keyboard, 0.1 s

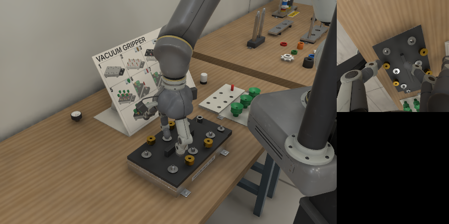R 16 568 699, 0 100 -1, -43 1 90, 59, tips 0 -42 176, 30 124 157, 0 41 178, -30 125 157. Base. Camera 1510, 0 56 83, 100 0 0

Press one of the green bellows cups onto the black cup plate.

> d16 w23 e1 z5
